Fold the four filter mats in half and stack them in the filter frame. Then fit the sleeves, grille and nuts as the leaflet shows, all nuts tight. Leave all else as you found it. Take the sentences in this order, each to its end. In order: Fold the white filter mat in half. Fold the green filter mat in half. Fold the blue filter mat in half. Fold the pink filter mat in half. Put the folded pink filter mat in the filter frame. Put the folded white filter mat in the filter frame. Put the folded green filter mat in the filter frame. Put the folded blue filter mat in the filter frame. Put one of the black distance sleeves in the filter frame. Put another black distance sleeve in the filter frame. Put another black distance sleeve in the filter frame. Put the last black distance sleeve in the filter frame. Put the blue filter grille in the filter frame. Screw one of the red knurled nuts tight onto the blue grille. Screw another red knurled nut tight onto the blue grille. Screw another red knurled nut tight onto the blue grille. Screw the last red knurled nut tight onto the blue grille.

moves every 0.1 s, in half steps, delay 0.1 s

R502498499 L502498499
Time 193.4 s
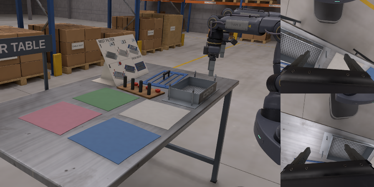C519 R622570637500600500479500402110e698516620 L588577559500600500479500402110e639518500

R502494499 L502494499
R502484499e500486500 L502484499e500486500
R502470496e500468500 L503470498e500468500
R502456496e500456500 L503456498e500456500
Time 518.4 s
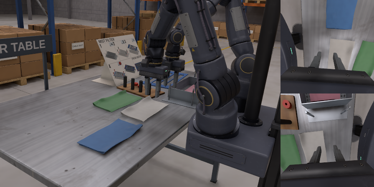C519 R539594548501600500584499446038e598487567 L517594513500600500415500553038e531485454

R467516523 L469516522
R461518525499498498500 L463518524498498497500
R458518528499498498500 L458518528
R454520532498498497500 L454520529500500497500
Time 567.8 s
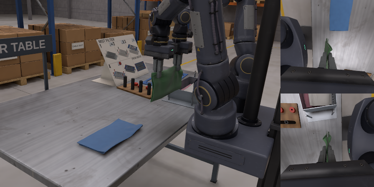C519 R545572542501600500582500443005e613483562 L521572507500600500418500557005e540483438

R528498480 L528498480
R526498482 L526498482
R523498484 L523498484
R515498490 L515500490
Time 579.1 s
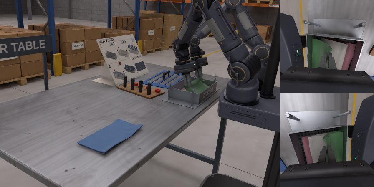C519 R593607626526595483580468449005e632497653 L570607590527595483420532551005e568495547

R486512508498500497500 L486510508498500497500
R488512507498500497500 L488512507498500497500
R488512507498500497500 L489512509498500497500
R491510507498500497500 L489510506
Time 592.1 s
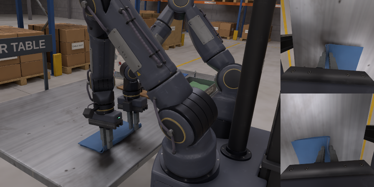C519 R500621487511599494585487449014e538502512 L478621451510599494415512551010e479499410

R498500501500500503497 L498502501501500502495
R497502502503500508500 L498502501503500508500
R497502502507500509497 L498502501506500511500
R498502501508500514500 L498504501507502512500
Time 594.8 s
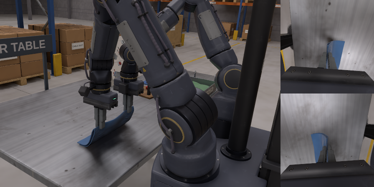C519 R492603492500600500586500449005e549494510 L470603455500600500414500551006e487491401

R480458510 L481458512
R480460510 L481460512
R483460511 L481460512
R485458510 L483458511
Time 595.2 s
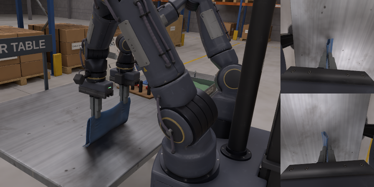C519 R488595494500600500586500449005e551492510 L466595458500600500414500551006e489490399

R486458508 L486458508
R488460507 L491460507
R489460506 L492460506
R494460505 L494460505
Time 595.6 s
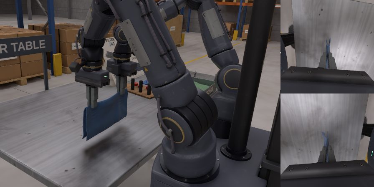C519 R485586496500600500586500449005e553492510 L463586460500600500414500551006e490489397

R495462504 L494462505
R495464504 L495464504
R494466502 L495466504
R497468502 L497468502
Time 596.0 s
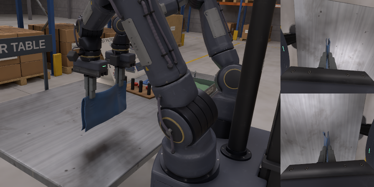C519 R483579497500600500586500449005e555491510 L462579461500600500414500551006e492488396

R498470501 L498470501
R500474500 L500474500
R500478500 L500478500
R502486499 L500486500
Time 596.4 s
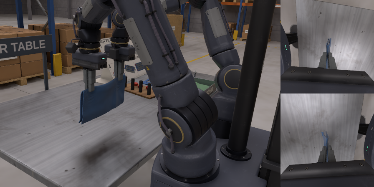C519 R482573497500600500586501449005e556490509 L461573461500600500414500551006e493488395

R502494499
L502498499
hold
hold
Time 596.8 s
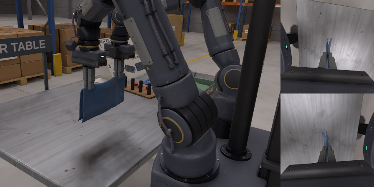C519 R482572497500600500586500449005e557490509 L461572461500600500414500551006e493487395

hold
hold
hold
hold
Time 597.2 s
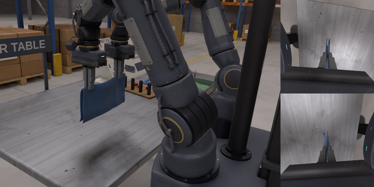C519 R482572497500600500586500449005e557490509 L461572461500600500414500551006e493487395

hold
hold
hold
hold
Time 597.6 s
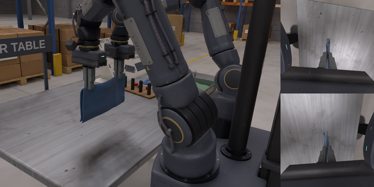C519 R482572497500600500586500449005e557490509 L461572461500600500414500551006e493487395

hold
hold
hold
hold
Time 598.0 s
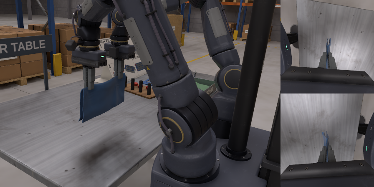C519 R482572497500600500586500449005e557490509 L461572461500600500414500551006e493487395

hold
hold
hold
hold
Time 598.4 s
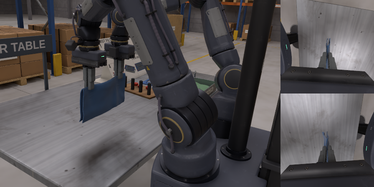C519 R482572497500600500586500449005e557490509 L461572461500600500414500551006e493487395

hold
hold
B500498500
B500494500
R503498500 B500487500
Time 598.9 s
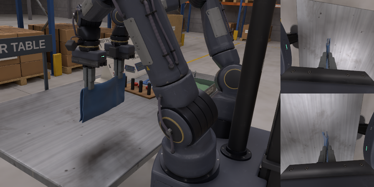C519 R482572498500600500586500449005e557490509 L461572462500600500414500551006e493487395

B500480500
B500472500
B499466500
B499459500
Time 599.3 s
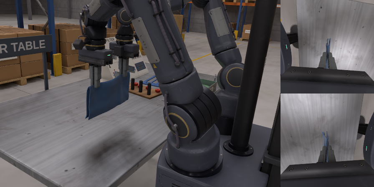C519 R487572505500600500586500449005e561490516 L466572469500600500414500551006e497487401

B499454500
B500448500
B500443500
B500438500
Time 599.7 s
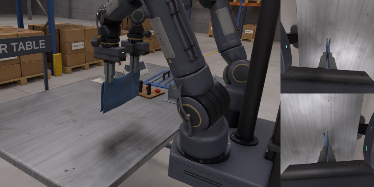C519 R498572522500600500586500449005e571490531 L476572486500600500414500551006e508487417

B499434500
B499430500
B499429500
B499427499
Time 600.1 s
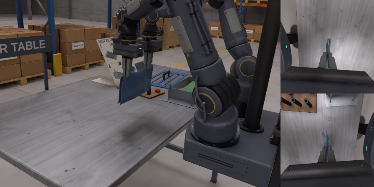C519 R514572546500600500586500449005e586490554 L492572509500600500414500551006e522487440

B499425500
B499424500
B499424500
B499424499
